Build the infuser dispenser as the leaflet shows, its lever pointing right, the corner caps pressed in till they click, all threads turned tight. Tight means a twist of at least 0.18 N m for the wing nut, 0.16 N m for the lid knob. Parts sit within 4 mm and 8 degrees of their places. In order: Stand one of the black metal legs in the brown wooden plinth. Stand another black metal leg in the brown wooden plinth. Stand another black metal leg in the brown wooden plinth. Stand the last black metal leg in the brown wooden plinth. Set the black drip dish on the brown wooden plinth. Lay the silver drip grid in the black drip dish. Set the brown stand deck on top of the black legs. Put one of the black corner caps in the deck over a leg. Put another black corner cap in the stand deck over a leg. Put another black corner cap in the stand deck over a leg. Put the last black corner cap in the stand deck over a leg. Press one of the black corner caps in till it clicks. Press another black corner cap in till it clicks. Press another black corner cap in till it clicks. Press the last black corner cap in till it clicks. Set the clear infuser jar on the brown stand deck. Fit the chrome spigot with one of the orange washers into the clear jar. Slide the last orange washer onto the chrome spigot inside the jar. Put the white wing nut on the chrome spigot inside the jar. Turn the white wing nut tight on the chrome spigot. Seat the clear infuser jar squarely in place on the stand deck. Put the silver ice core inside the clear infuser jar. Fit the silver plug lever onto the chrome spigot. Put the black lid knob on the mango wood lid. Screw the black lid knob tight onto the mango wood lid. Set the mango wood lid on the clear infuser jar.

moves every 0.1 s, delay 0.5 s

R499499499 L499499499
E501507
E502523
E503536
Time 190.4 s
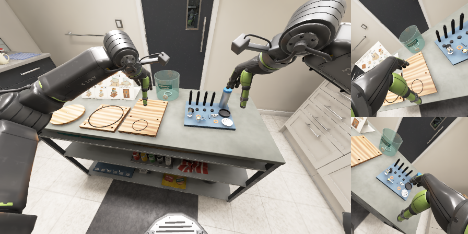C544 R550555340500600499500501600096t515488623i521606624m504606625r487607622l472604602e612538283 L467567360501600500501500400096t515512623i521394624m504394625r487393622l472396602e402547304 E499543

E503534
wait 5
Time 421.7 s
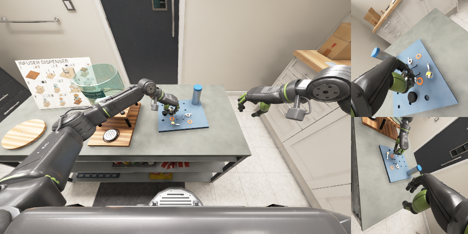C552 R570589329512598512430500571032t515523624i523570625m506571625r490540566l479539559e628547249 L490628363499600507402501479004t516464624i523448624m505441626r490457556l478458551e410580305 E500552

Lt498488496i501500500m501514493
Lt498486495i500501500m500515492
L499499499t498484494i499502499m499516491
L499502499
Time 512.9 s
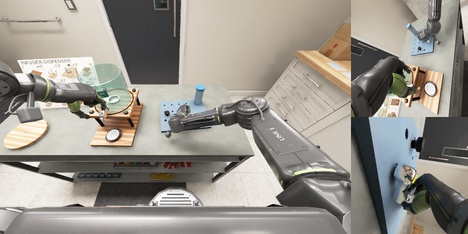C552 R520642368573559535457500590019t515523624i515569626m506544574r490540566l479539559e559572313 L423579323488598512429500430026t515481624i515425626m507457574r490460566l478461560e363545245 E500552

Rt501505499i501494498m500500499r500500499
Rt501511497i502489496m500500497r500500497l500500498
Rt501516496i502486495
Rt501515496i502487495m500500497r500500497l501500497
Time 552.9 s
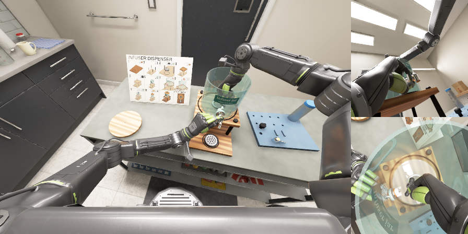C552 R557602350510573432465566566000t537581589i520550623m507544574r490540566l479539560e597545301 L545605331594500533499600501005t515466624i516437625m506454562r489457555l478459550e433607293 E500552

R493488498
R490488501
R488490501
R486493501
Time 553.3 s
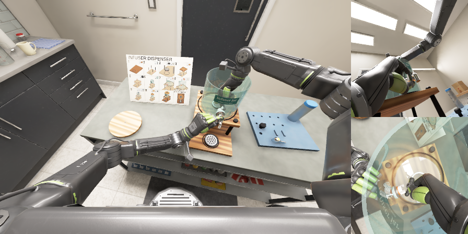C552 R556603345510573432465566566000t537581589i520550623m507544574r490540566l479539560e600545298 L545605331594500533499600501005t515466624i516437625m506454562r489457555l478459550e433607293 E500552

R486496501
R486500501 Lt504467484i509545472
R487504501 Lt503475490i508539479l501499500
R490508501 Lt501482494i506533485m500500499r500499499l500499499
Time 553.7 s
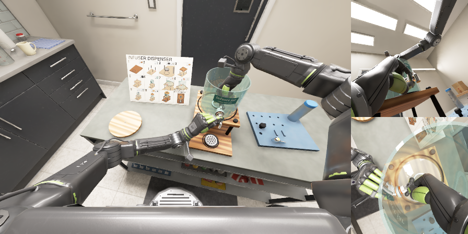C552 R553599346510573432465567566000t537581589i520550623m507544574r490540566l479539560e598544299 L545605331594500533500600501005t514466623i516437625m506454562r489457555l478459550e432607293 E500552

R492510500 Lt501486496i505528489
R495511500 Lt502480493i506530486l501500500
R498512499 Lt503473489i507533483m500500501
R502512498e501503499 Lt503468487i507536480r500501501
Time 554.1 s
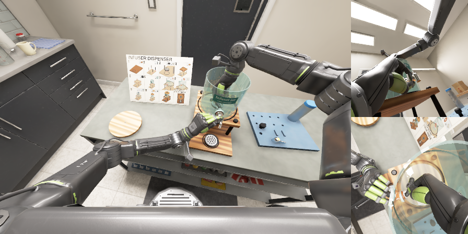C552 R547600347510573432465566566000t537581589i520548622m507544574r490540566l479539560e595544302 L545605331594500533500600501006t515467624i515437625m507454562r489457555l478458550e433607293 E500552

R505511498e502502499 Lt504465484i509539476l500500501e501498502
R507509497 Lt505462481i510543473
R508507498 Lt505460479i509544470
R507506501 Lt505461480
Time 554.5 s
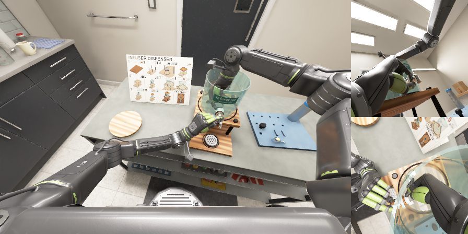C552 R546604347510573432465566566000t537581589i520547622m507544574r490540566l479539560e594546303 L545605331594500533500600501007t515469624i515439625m507454561r490456555l478458550e433607293 E500552

R505502505500500500500i500499500 Lt505462481i510545470
R502502509
R501500510
R504494507i500497499 Lt504467485i509543474
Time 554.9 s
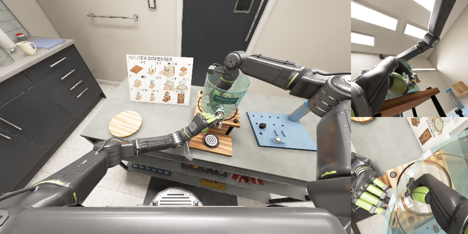C552 R548608347510573432464566566000t537581589i520549623m507544574r490540566l479539560e595547302 L545605331594500533500600501006t515467624i516438626m507454562r490457556l478458551e433606293 E500552

R509487503i500498499 Lt505464482i510546470
R514483498
R516483495i500499500
R511489496
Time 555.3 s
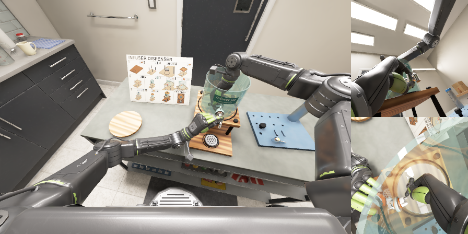C552 R550609350510573432464566566000t537581589i520550623m507544574r490540566l479539560e593548303 L545605331594500533500600501005t515466624i516437625m507454562r490457556l478458551e433606293 E500552

hold
hold
R498499499
R499499498
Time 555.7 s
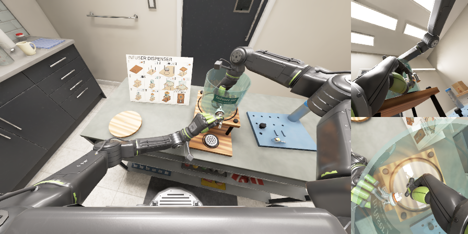C552 R555603350510573432464566566000t537581589i520549623m507544574r490540566l479539560e596546301 L545605331594500533499600501006t515466624i516437625m507454562r490457556l478458551e433607293 E500552

R498497494500501500500
R498495490500502500500
R497494488
R496495489
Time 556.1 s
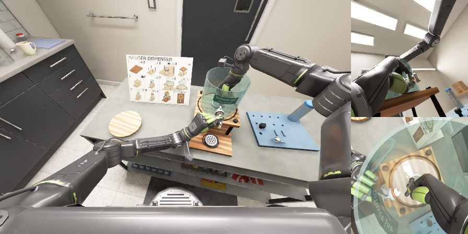C552 R556603350510573432464566566000t537581589i520550624m507544574r490540566l479539560e596546301 L545605331594500533500600501006t515466624i516437625m507454562r490457556l478458551e433607293 E500552

R492494494
R489492499
R487492501e492494505
R486494501
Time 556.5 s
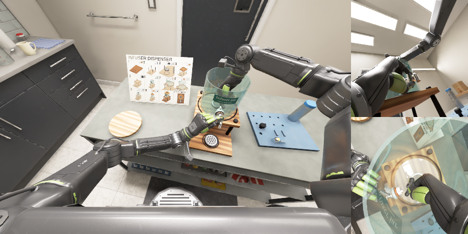C552 R556601347509573432465566566000t537581589i520550624m507544574r490540566l479539560e599545299 L545605331594500533499600502006t515466624i516437625m507454562r490457556l478458551e433606293 E500552

R485498501
R486502501
R488506501
R490509501 Lt505467485i509543474
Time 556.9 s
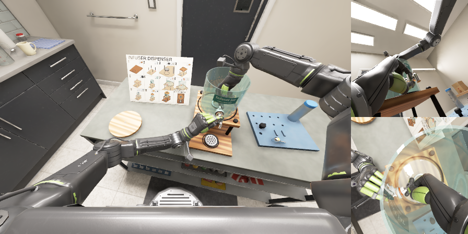C552 R552599346509573432465566566000t537581589i520550624m507544574r490540566l479539560e598544300 L545605331594500533500600502006t515466624i516437625m507454562r490457556l478458551e433606293 E500552

R494511500 Lt506464482i511546470
R498512500
R501512499
R504512498 Li511546470
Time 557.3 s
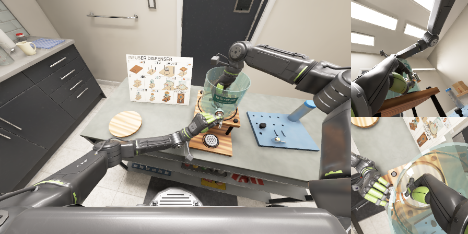C552 R547600347509573432465566566000t537581589i520549623m507544574r490540566l479539560e595544302 L545605331594500533500600501006t515466624i515437625m507454562r490457556l478458551e433607293 E500552

R507510497
R508508497
R507504501
R505502505
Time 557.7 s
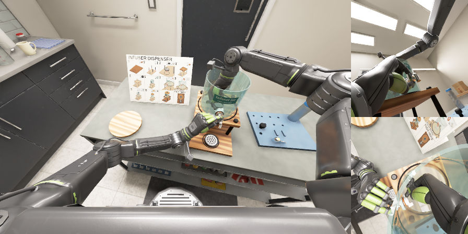C552 R546605348509573432465566566000t537581589i520547622m507544574r490540566l479539560e594546303 L545605331594500533500600501006t515466624i515437625m507454562r490457556l478458551e433607293 E500552

R502502509
R500499510i500498499
R504493507
R509488502
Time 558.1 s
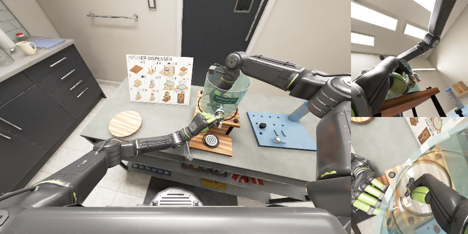C552 R549608348508573432465566567000t537581589i520549623m507543574r490540566l479539560e595548302 L545605332594500533500600502006t515466624i515437625m507454562r490457556l478458551e433606293 E500552

R515484498e507490494
R516483495
R511488496
hold
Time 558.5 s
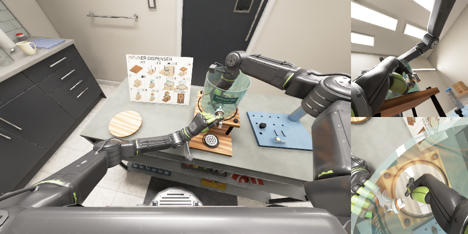C552 R550608351509573432465566566000t537581589i520549623m507544574r490540566l479539560e593548303 L545605331594500533500600502006t515466624i515437625m507454562r490457556l478458551e433606293 E500552

hold
hold
R499498493
R498497487500501500500
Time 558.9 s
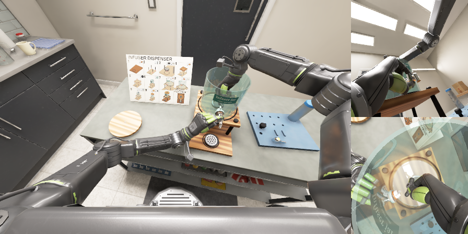C552 R556602351508573432465566567000t537581589i520549623m507544574r490540566l479539560e596545301 L545605331594500533500600502006t515466624i515437625m507454562r490457556l478458551e433606293 E500552

R498496486
R496495488
R492493494
R489491499
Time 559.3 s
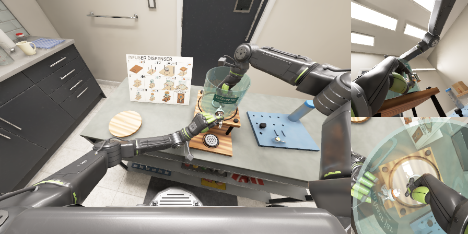C552 R556602350509573432465566566000t537581589i520549623m507544574r490540566l479539560e597545301 L545605331594500533500600502006t515466624i515437625m507454562r490457556l478458551e433606293 E500552

R487492502
R486495502
R486498502
R486502501
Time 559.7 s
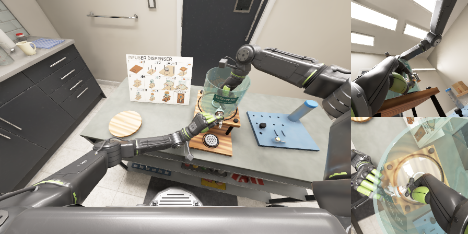C552 R554600346508573432466566567000t537581589i520549623m507544574r490540566l479539560e599544299 L545605331594500533500600502006t515466624i515437625m507454562r490457556l478458551e433606293 E500552

R487506501
R490509501
R494511500
R498513499
